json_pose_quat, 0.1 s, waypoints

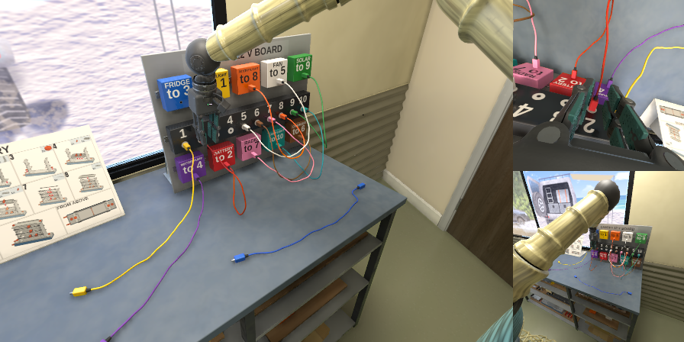R 896 -211 1082, 17 -1 -99, 11 99 1, 26. Camera 231 162 1439, 64 -54 -55, -66 -75 -3
{"arm": {"position": [0.896, -0.211, 1.082], "rotation": [0.085, 0.057, 0.995, -0.002], "gripper": 0.026}}

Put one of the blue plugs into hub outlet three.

{"arm": {"position": [0.851, -0.208, 1.115], "rotation": [0.085, 0.058, 0.995, -0.002]}}
